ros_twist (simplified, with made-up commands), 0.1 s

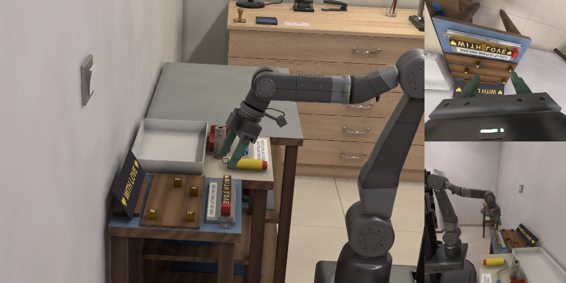R 440 -55 951, 39 12 -91, -29 96 0, 70. Base. Camera 453 1638 1711, 2 -92 -39, -100 -4 4

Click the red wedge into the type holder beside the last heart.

finished: true
